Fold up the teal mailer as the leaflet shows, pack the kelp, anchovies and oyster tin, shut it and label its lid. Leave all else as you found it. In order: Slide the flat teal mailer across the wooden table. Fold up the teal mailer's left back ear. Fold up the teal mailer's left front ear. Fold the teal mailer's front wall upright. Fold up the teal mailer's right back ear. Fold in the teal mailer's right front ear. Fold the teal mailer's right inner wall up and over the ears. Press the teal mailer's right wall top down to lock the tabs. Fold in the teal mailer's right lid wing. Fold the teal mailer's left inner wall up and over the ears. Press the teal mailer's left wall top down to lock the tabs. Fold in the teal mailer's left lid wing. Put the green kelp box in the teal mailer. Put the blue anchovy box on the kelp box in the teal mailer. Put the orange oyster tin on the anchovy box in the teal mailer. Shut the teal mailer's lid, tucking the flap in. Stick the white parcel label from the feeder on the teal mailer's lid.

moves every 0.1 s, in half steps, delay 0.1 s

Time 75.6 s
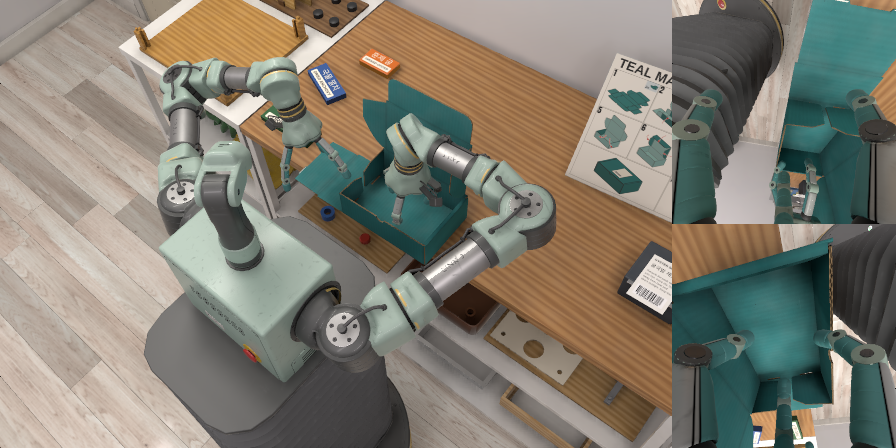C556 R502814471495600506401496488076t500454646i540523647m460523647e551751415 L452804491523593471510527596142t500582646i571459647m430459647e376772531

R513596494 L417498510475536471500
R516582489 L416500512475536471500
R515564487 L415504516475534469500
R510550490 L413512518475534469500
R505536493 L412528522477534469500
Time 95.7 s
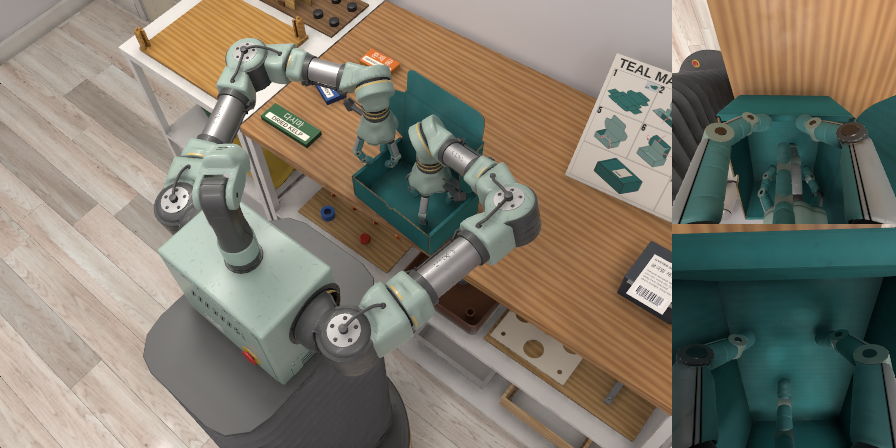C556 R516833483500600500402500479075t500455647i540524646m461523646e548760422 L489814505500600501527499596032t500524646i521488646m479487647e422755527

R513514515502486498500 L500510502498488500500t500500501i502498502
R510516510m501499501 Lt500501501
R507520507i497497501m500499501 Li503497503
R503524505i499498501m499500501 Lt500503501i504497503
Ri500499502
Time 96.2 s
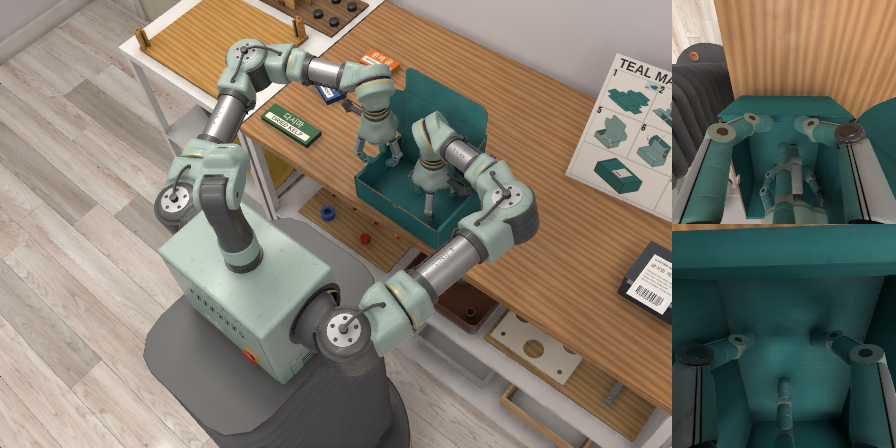C556 R518833485500600500404500473070t500455647i536520645m463522646e547760423 L489814505500600500521500598030t500522646i520489646m479487647e422756527

Rt500498500m498500502 Lt500503502i505496503
R504524503500496500500i501500502m497500502 L500512502500498500500t500504502i505495503
Ri502501503 Li506494503
Rm496500502
Rt500498500i503502503m495501502 Lt500505501i506493503
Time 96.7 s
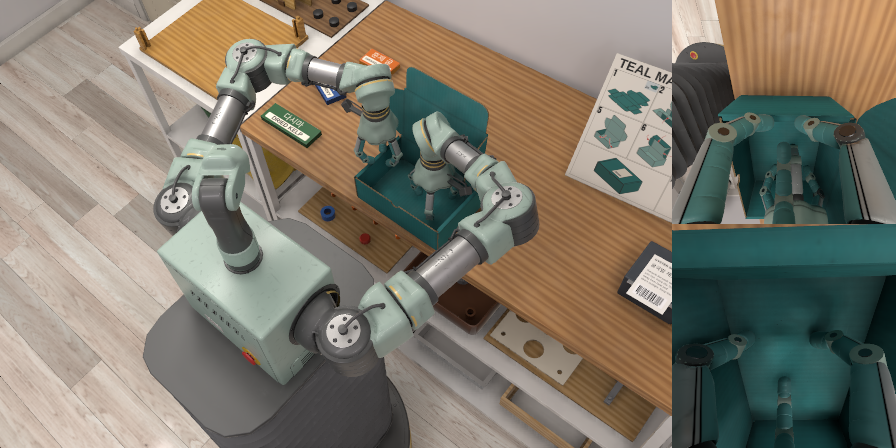C556 R518833485500600501404500473070t500455646i536520646m463522646e547760423 L489814505500600501521499598030t500523646i520490646m479487647e422756527

Ri504503503
Ri505503503m494501502 Lt500506501i507492503
hold
Ri506504503m493502502 Lt500505502
Rt500497500i507504502m492502501 L498504500t500506502i510490504m498499500
Ri508505502 L498484500t500507502
Rm491502501 L498468500498500502500i511490503
Ri509506503m490502501 L500468500t500501500
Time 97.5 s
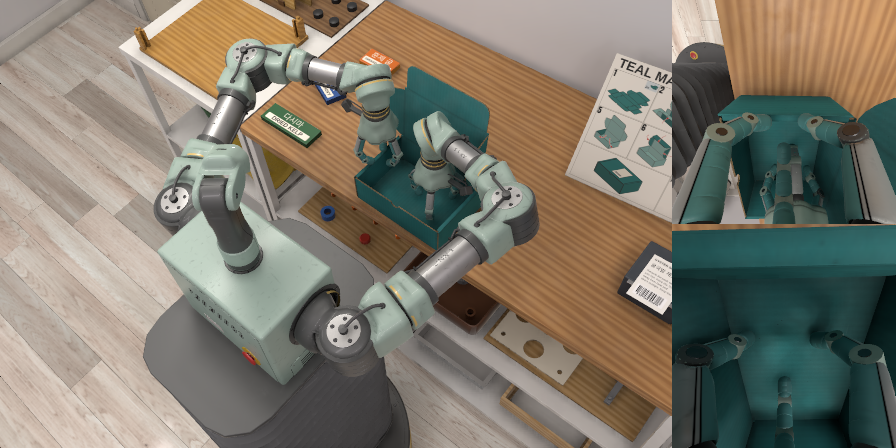C556 R518833485499600501404500473070t500455646i536521646m464522646e547760423 L489814505500600501521499598038t500529648i523486647m477487647e422756527

Ri510506503 Lt500497499i499502499
Rm489502501 L500488500t500496499i494506498
Ri511507503 Lt500497499
Ri512507503m491502502 Li496504498
Ri512508503m493502502 Li498502499
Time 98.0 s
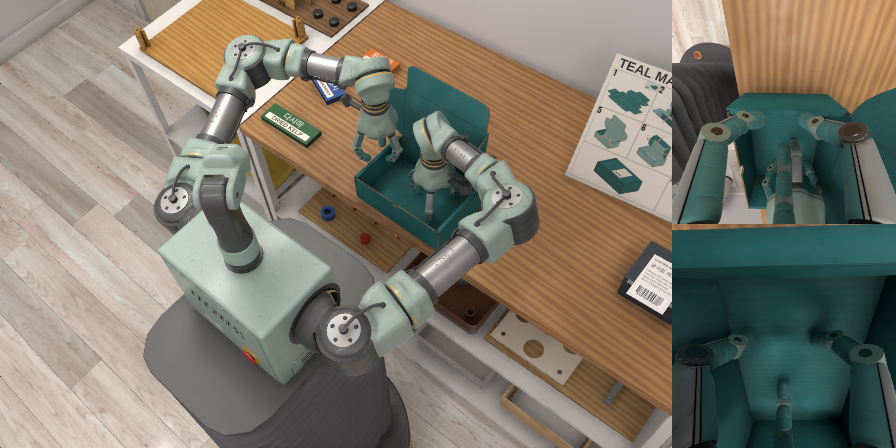C556 R518833485500600501404500473073t500455646i536521646m459523646e547760423 L488810505500600500521500598040t500528647i526484648m477486647e422753526

Ri513508503
Ri513509503
Ri514509503m496501501 L502500502
Ri514510503m497500501
Rt500496500i515510503m498500501
Ri516511503m499500501
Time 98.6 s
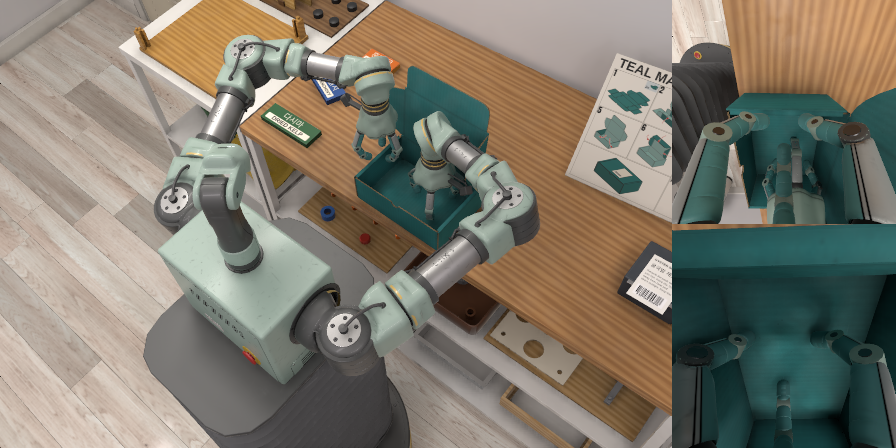C556 R518833485499600501404499473075t500455647i537521646m457524647e547760422 L488810505500600500520500598038t500527647i524486647m477486647e422753526

Rm500499501
Ri517512502
Rm501499501
Ri518513502m502499501 Lt500498500i499501500m502501500
Rm502498501 L497498514493502493500t500495500i496502500m504503500
Ri519514502m503498501 L494494531483504482500t500495500i496502500m504503500
Rm503498500 L489492549473506472500t500495500i496502500m505503500
Ri520515502m504497500 L487488557468508467500t500495500i496503500m505502500
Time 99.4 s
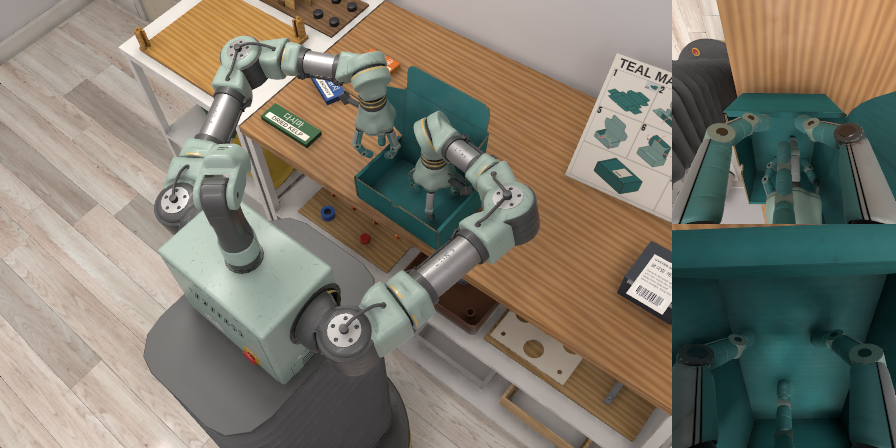C556 R518833485499600501404499473075t500455647i537521646m457524647e547760423 L488809508504600495522504598030t500522647i520488647m480489647e419754528

Rm505497500 L486490561464508465500t500495500i496503500m505502500
Ri520516501 L488488561464508465500t500495500i496503500m505503500
Ri521516501m506497500 L488490561464508465500t500495500i495502500m505503500
Ri521517501m506496500 L489490559466508465500t500495500i495502500m505503500
Rm506496499 L489490559466508465500t500495500i495502500m505503500
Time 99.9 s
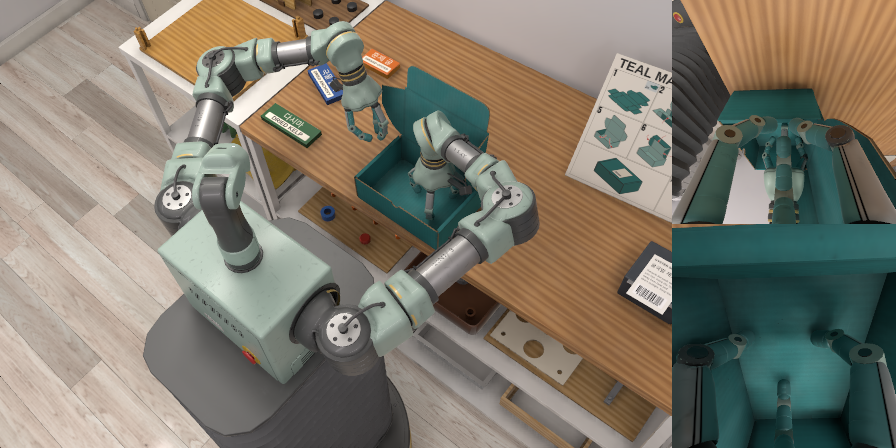C556 R518833485499600501403500474075t500455647i538520646m458524647e547760422 L486807519526592471530521593014t500515647i514492647m487493647e403764532

Rt500496499i521518500m506496499 L491490559466508465500t500495500i495503500m505503500
Ri522518500 L493494560464508465500t500495500i495503500m505503500
L497498560464508467500t500495500i495503500m505503500
Ri523519500 L500500561464510467500t500495500i495503500
Rm502499500 L504502562463510469500t500498499i498502499m503502498
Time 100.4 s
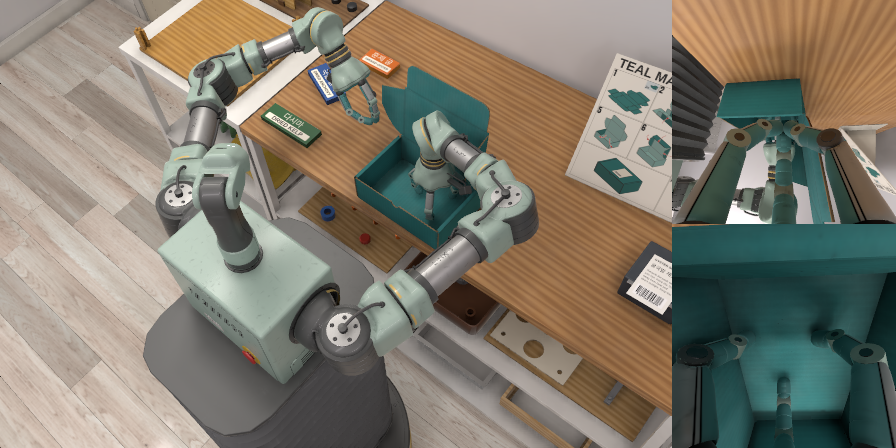C556 R518833485500600501403500474072t500455646i538521646m462522646e547760423 L485805530543574448542535584001t500508647i508495647m493496648e396772532

Ri523520500 L517504558465512471500t500495498i494504497m508505496
Rm501499501 L531506551468514476500t500494497i494504496
Rt500495500 L547506529475516481500
Rm501500501 L558502503484520487500
Rt500495500m500500501 L556500476490520490500
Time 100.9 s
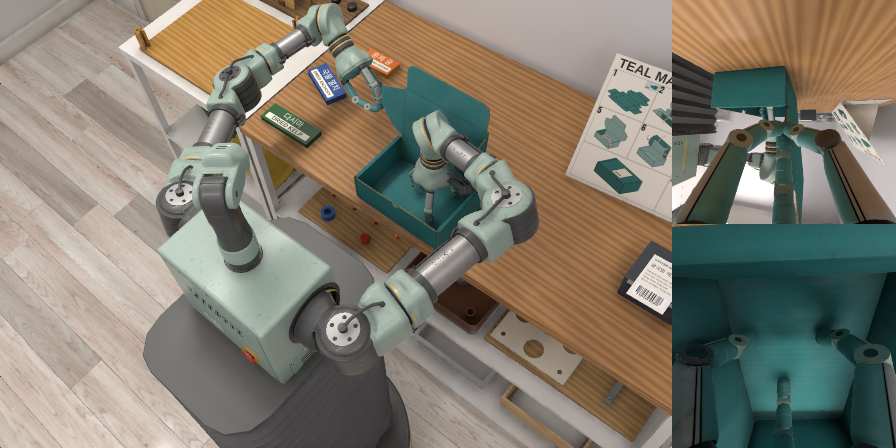C556 R518833485500600501403500474076t500455647i543526646m462521646e547760423 L490806539548553430555544571000t500507647i507496647m494496648e409776531

Ri516514501 L539498457493520493500
Ri512510501m500501501 L514498446491516494500t500495498m506504496
Ri507506501 L489500441489508494500
Ri503502501m499502501 L475502440489496494500t500495497
Rt500496499i498499501 L473502438491482494500t500495497m506503496
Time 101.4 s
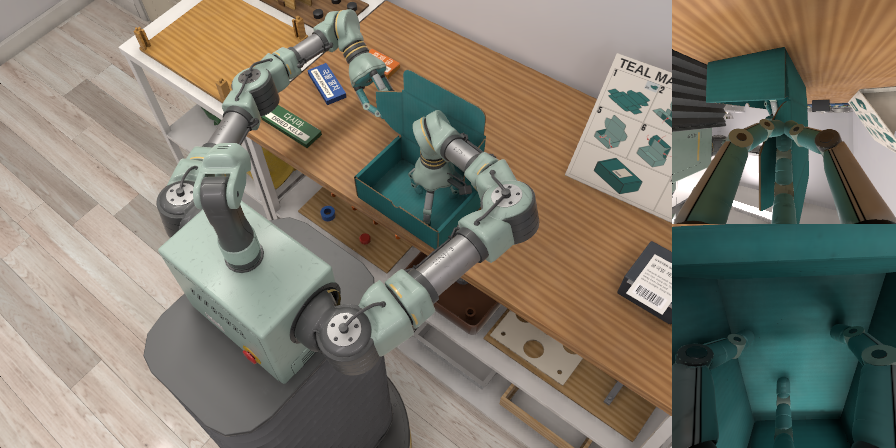C556 R518833485500600500404500474087t500454647i555535647m462521646e547760423 L494806531543546422565545562000t500507648i507497647m494496648e420777528

Ri493495502 L479498437494468497500
Ri490493502m499503501 L490496437498458500500
Ri487491502m498504502 L500494439498452500500t500495497
R504524499t500498500i484489502m498505502 L509494443498450500500
Ri481486501m498506502 L516494448498448498500m506501497
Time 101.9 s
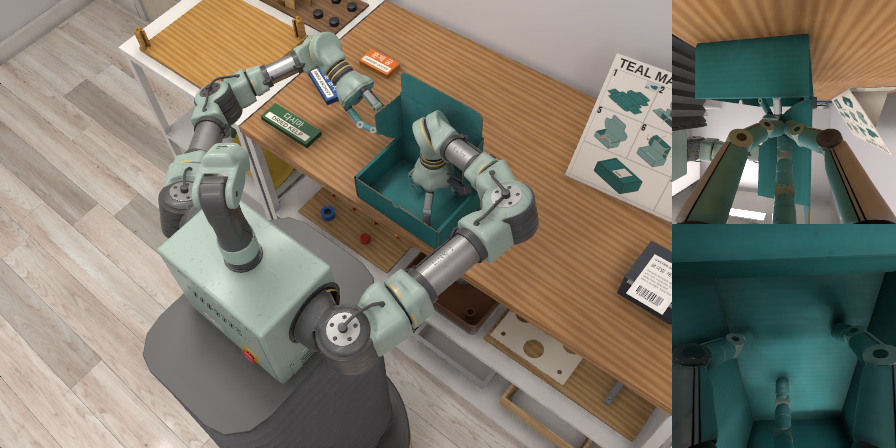C556 R517833485499600500404499473088t500452646i555535646m462520646e547760423 L492806520560543433550545574000t500508647i507497647m494497647e395788530

Rt500499500i478484500 L523496455498448498500t500496498
Ri475482500m498507502 L528496461500448498500
Ri475483499m498508502 L531498465500450500500
Rt500500501i476484498m498509502 L536496472498450500500
Ri478485498 L537498477498450500500
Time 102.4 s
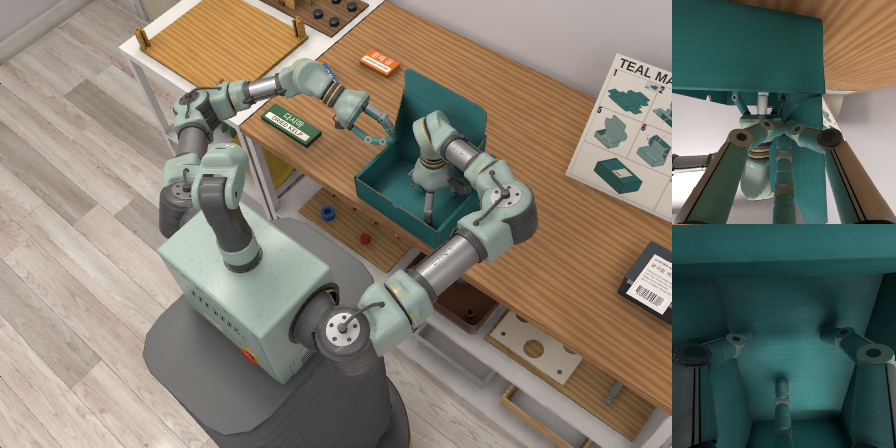C556 R518833485499600500404499473078t500453646i544526646m461520646e547760423 L496806513579544457522545587000t500508647i507497647m494497647e382792529

Rt500501500i482488498m498510502 L540496481498450498500i495502498m505501498
Rt500499500i491494499 L539496485498450498500t500494497i492504496m508503496
Ri499499500m496508502 L539494489498452498500t500485491i481510487m519510486
Ri504502501 L537494499498458498500t500477484i472516476m529516475
Ri507504501m495508502 L535494509498468498500t500473481i468518470m533519469
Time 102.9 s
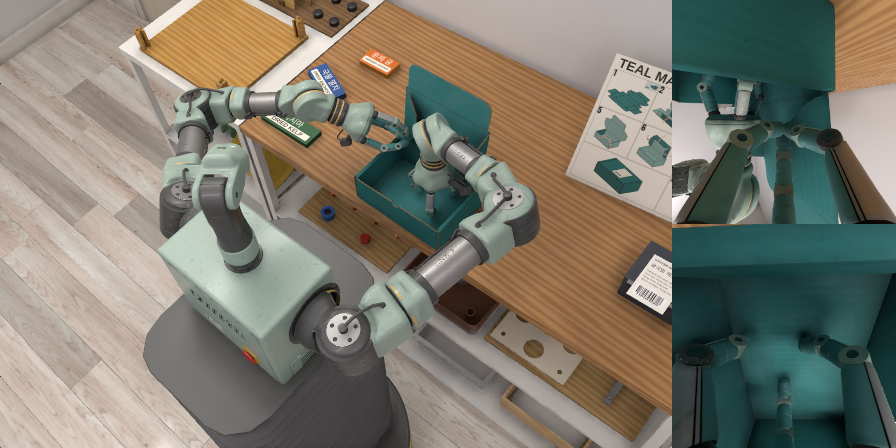C556 R518834486500600503404501473061t500455647i524513644m463522646e548760422 L504806511589543485493545589000t500506646i506497646m495496646e382790529

Ri510506502 L533494519500480498500t500474482
Ri512507502m494509502 L526496521i469518471
Ri513508503 L519498518
Rt500497500i515509503m493509502 Lt500474483m533520470
Ri516510503 L505498505500498500500t500476484i470517473m531519472
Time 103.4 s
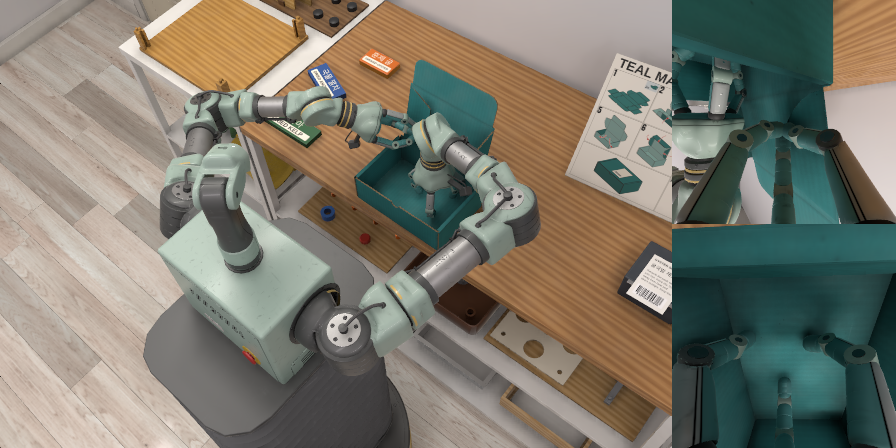C556 R518834486500600503404501473065t500456647i529516644m463522646e548760422 L509806514590543495484545588000t500505645i506496646m496496646e387793529

Ri517511503m492509502 Lt500482488i477513481m525515480
Ri517512503 Lt500489492i484509488m517511487
Ri518512503m491509502 Lt500496497i492504495m509506494
Rt500496499i518512502 L493500497500502500500t500500499i496502497m505503497
Ri517512502 L469500482500506502500t500520504i514492503m486492503e471488501
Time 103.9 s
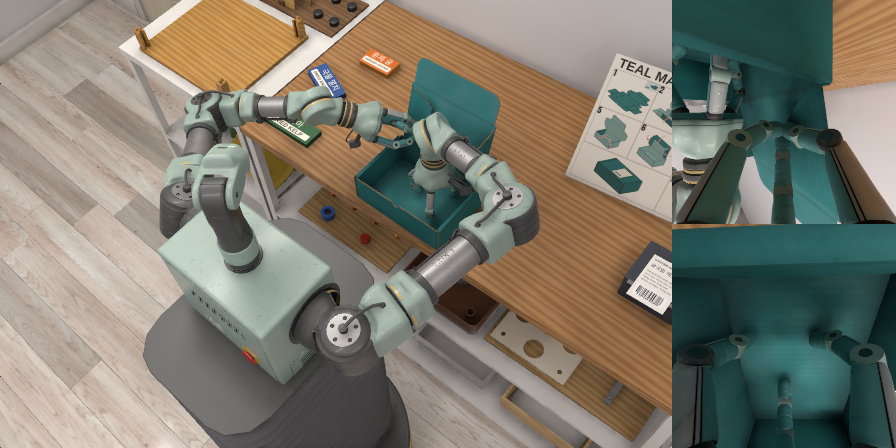C556 R518833486500600502404501473072t500455647i536520645m460524647e547760422 L509806514590543495483546587000t500505645i507495646m495495647e388793529

Ri516512502 L443498467501512504500t500543504i537479503m464479503e449478500
Rm495506501 L421498454502518511500t500552502i547473501m453473501e433466501
Rm497504501 L409494454503522515500t500542498i536479498m462479497e425454500
Ri510509502m499503501 L405494465504526521500t500532494
R501518496498500498500t500496500m500502501 L408490480507530528500t500511498i507496498m490495497
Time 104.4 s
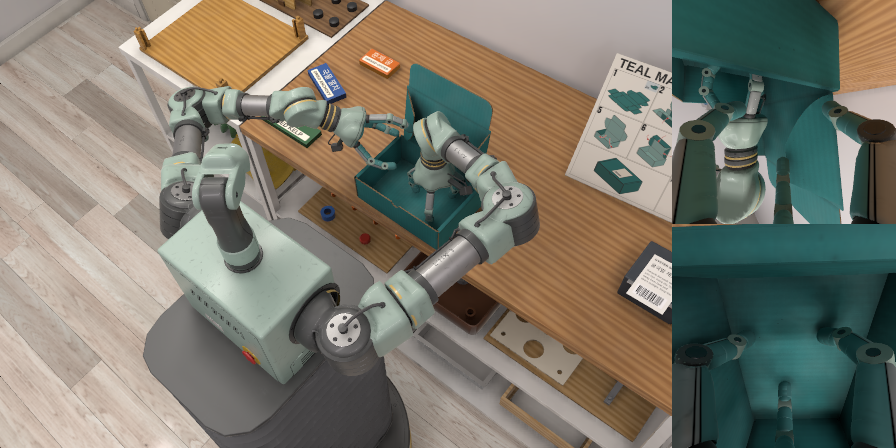C556 R518833486499600501404500473082t500455646i544524646m456527647e547760422 L496805507587547488489544589103t500561647i551470648m450470649e379789529

R496498489498504498500i507507502m501501501 L413488500508532532500t500500499m497499499
R489476484498510498500i505506503m502500501 L420486513510534534500t500495501
R483454474500520498500i503505502m503499500 L423484522512536535500t500496501
R477424471502524498500i497501501m504499500 L424480522514538535500i500501500
R477398471502520498500t500502500i491494499m503497499 L429480521516538534500t500498501m501501500
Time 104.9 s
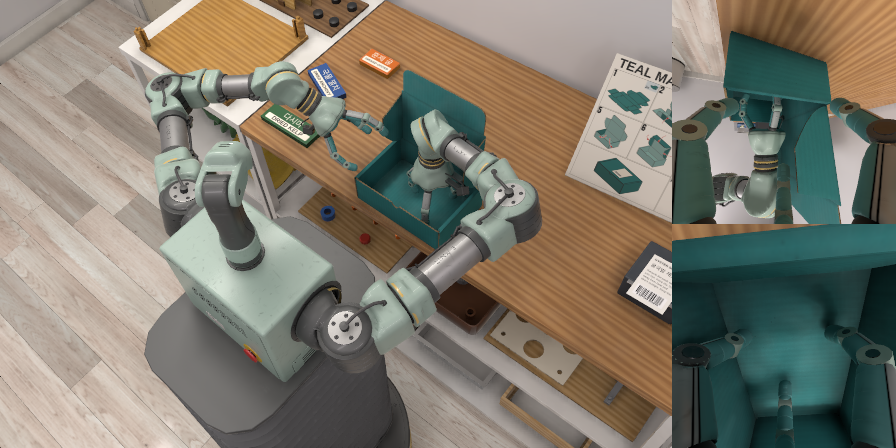C556 R517830484500600500402500479089t500451646i550531648m458526648e548758422 L480804509571565474500537593112t500564646i555467647m444467647e369777529

R478386467500512498500t500503500i491492498m502497499 L433482520518538532500t500499500i499501499
R475390452500502500500 L441486521521536528500
R472404432498494500500i497497499 L447488522525536527500
R471424407500488500500 L451490521528538526500
R479442388500482500500 L452490519528538524500
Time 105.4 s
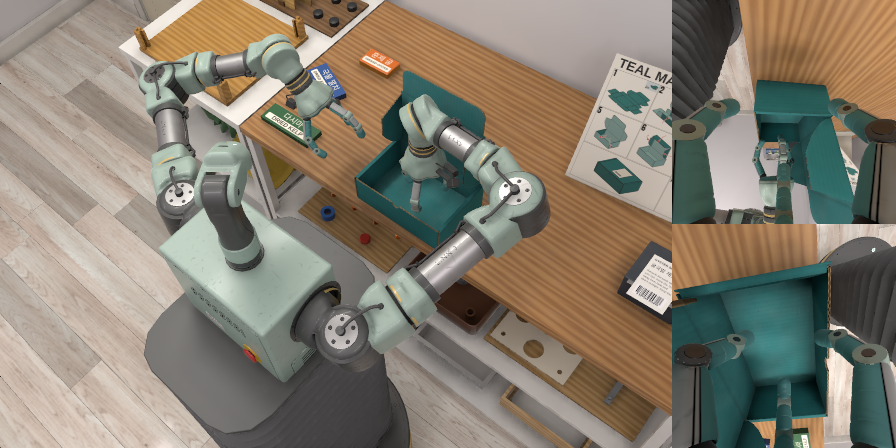C556 R511810475501600501401501484076t500454646i540523646m460523647e548746416 L467802513549581469517526595110t500563647i554469646m445468647e369769529

R503456376500476500500 L452490517528538524500
R530466373498470500500 L452492517530536524500
R557474374498466500500 L453492520530536524500
R573478375498464502500 L453492520530536524500
R583482377498466500500 L452490519528536526500
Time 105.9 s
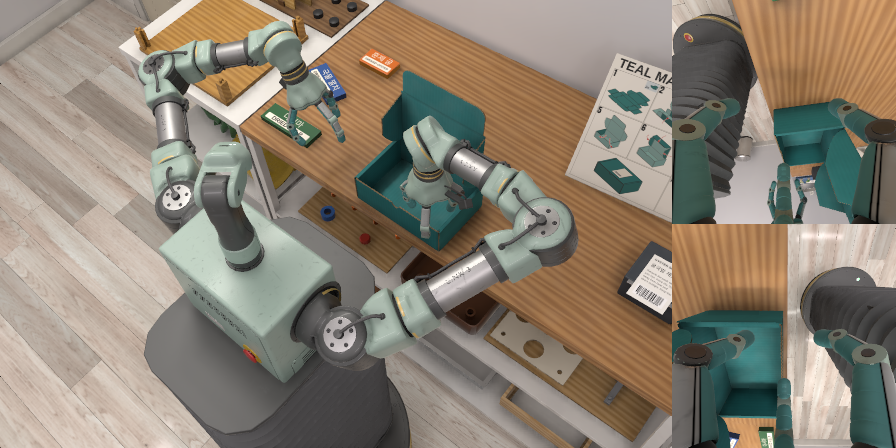C556 R515803452501600501406501467076t500454646i540523646m460523647e555740398 L457801518528593477538512592110t500563647i554469646m445468647e371761529

R587484378498468500500 L452490519528538526500
R590486381500470500500 L452490519528538526500
R592490381500474500500 L452492519530538524500
R594492384500476500500 L450492519530536524500
R596492384498476500500 L456492516526532521500
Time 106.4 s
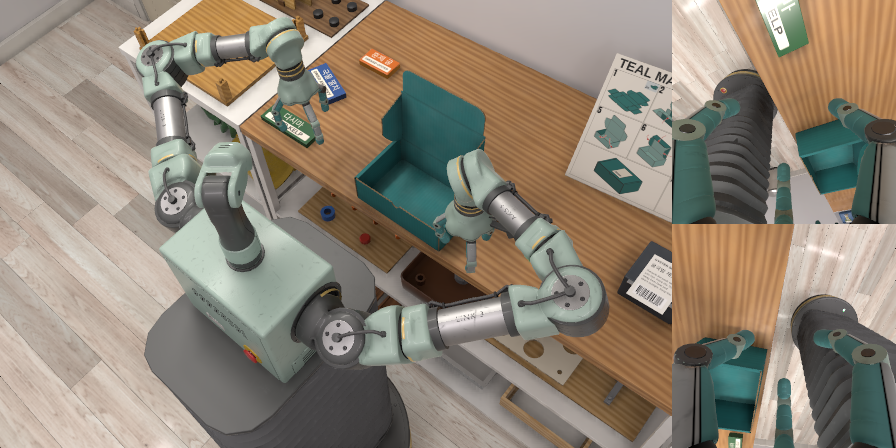C556 R532800429500600501414501448076t500454646i540523646m460523647e561741367 L447800523508599490559503581110t500563647i554469646m445468647e372754529

R595490386498476500500 L469494510517522516500
R595492386498476500500
R595492386498476500500
R583494398500480500500
R556494429500486500500
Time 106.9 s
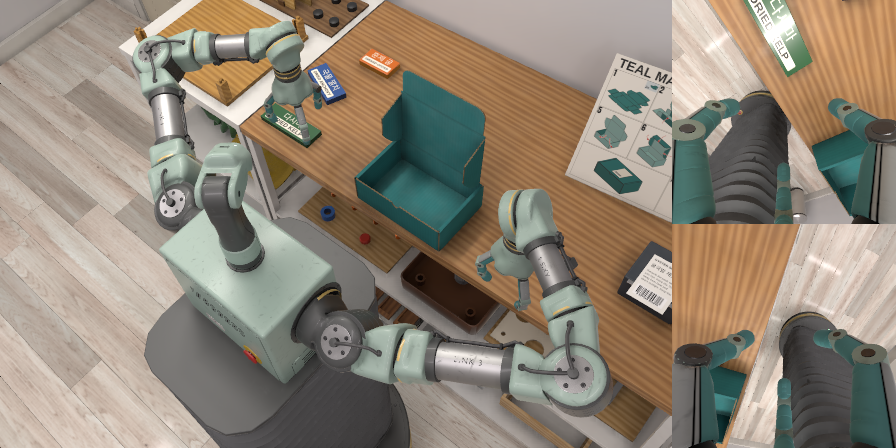C556 R551799407500600501423500436076t500454646i540523646m460523647e558747339 L442799525500600500568501573110t500563647i554469646m445468647e372749528

hold
R509496487498496498500
hold
R498498500
hold
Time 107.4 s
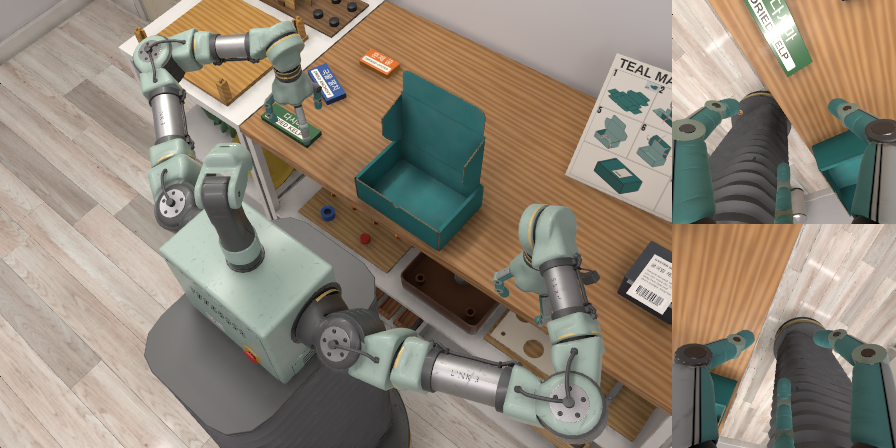C556 R557798401500600501427501432076t500454646i540523646m460523647e555751330 L442799525499600500568501573110t500563647i554469646m445468647e372749528

hold
hold
R498496498 L496496497
R496496497 L494496497
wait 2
R498498498
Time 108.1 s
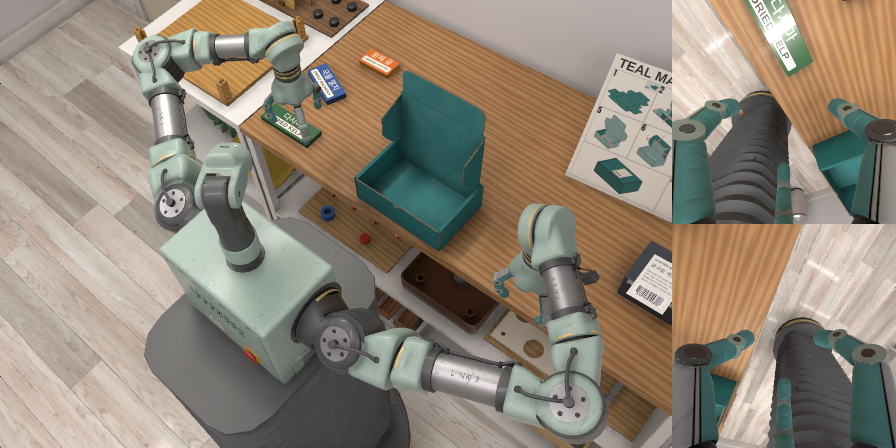C556 R557798400500600501427501432076t500454646i540523646m460523647e555751330 L442799525499600500568501573110t500563647i554469646m445468647e372749528

hold
hold
L479506535
L460516570500498500500
L442522601
L436526610500496500500
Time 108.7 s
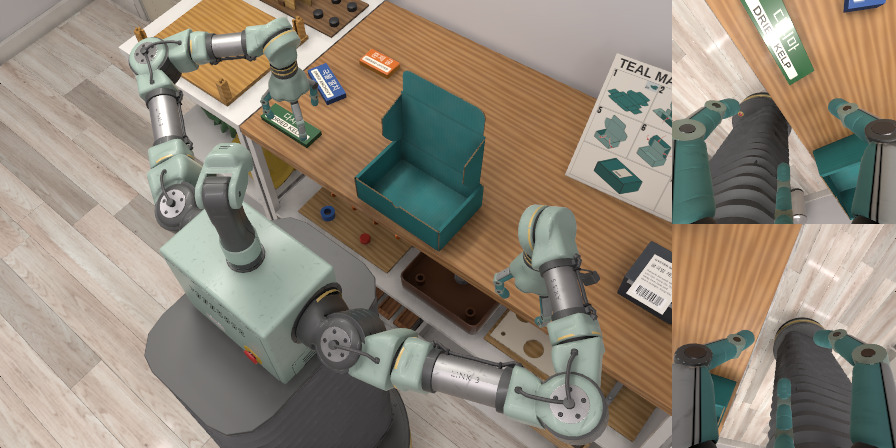C556 R557799400500600501427501432076t500454646i540523646m460523647e555751330 L439801530499600499568501573110t500563647i554469646m445468647e370750528

L439530606
L445536593
L461544568502498500500
L474548542
L486536520
